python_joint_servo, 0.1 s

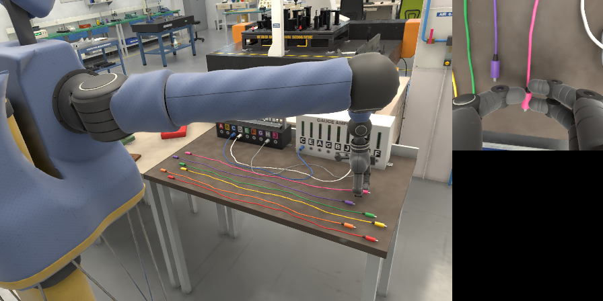R joints 99 65 -124 88 -67 -1 106, 719 -665 26, 1 -9 -100, 99 12 0, 2, tips 0 -14 159, 15 9 159, -15 12 160. Torso joints 786. Base. Camera -346 -898 779, 70 55 -47, 57 -81 -10
arm.servo_j([1.735, 1.132, -2.156, 1.538, -1.166, -0.012, 1.854])
arm.gripper.move(0.002)
arm.move_thumb(0.000, -0.014, 0.159)
arm.move_index(0.015, 0.009, 0.159)
arm.move_middle(-0.015, 0.012, 0.160)
torso.move(0.786)
base.move(0.000, 0.000, 0.000)

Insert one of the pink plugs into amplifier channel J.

arm.servo_j([1.801, 1.125, -2.173, 1.551, -1.215, 0.015, 1.717])
arm.gripper.move(0.000)
arm.move_thumb(0.000, 0.010, 0.141)
arm.move_index(0.015, -0.009, 0.148)
arm.move_middle(-0.015, -0.009, 0.148)
